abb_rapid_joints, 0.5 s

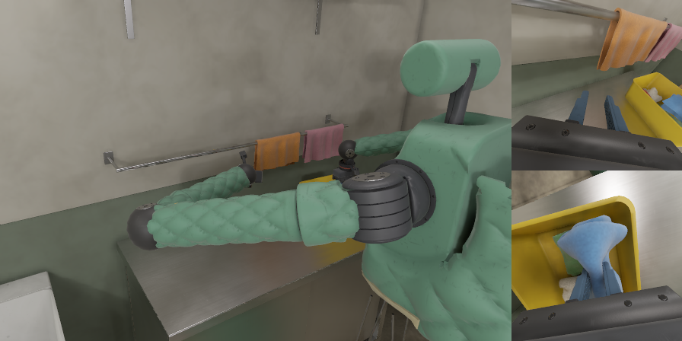R joints 74 72 -91 117 77 -77 -123, 651 -428 174, -1 -1 -100, 19 98 -1, 22. L joints 72 38 -88 108 27 -31 54, 853 -50 285, 62 -66 -43, -72 -69 3, 30. Torso joints 920. Base. Camera -270 882 948, 70 -60 -40, -64 -77 3
T_ROB_R: MoveAbsJ [73.5,72.3,-91.1,116.7,76.9,-77.1,-122.9], vmax, fine, tool0;
T_ROB_R: g_MoveTo 21.9;
T_ROB_L: MoveAbsJ [72.4,38.1,-88.3,108.2,27.0,-30.7,54.0], vmax, fine, tool0;
T_ROB_L: g_MoveTo 30.3;
Set_torso [920.3];
Set_base [0.0,0.0,0.0];

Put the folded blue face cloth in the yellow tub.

T_ROB_R: MoveAbsJ [69.9,71.3,-92.3,114.7,73.6,-72.9,-122.2], vmax, fine, tool0;
T_ROB_R: g_MoveTo 18.5;
T_ROB_L: MoveAbsJ [70.4,35.9,-85.9,105.2,23.3,-26.0,52.4], vmax, fine, tool0;
